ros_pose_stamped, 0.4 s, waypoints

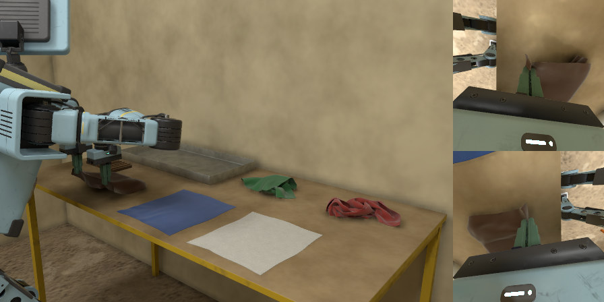R 343 -98 871, 0 0 -100, -100 0 0, 2. L 342 84 872, 0 -1 -100, 100 0 0, 2. Base. Camera -471 -1357 1366, 73 63 -26, 65 -76 1
right_pose: {position: {x: 0.3435, y: -0.0982, z: 0.8707}, orientation: {x: -0.708, y: 0.706, z: 0.000, w: 0.003}}
right_gripper: {position: 0.0020}
left_pose: {position: {x: 0.3422, y: 0.0842, z: 0.8720}, orientation: {x: 0.707, y: 0.708, z: -0.003, w: 0.001}}
left_gripper: {position: 0.0021}
base: {forward: 0.0000, left: 0.0000, turn_left: 0.000}

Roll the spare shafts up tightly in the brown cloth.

right_pose: {position: {x: 0.3426, y: -0.0984, z: 0.8495}, orientation: {x: -0.708, y: 0.707, z: 0.001, w: 0.002}}
right_gripper: {position: 0.0000}
left_pose: {position: {x: 0.3408, y: 0.0843, z: 0.8503}, orientation: {x: 0.706, y: 0.708, z: -0.003, w: 0.001}}
left_gripper: {position: 0.0000}
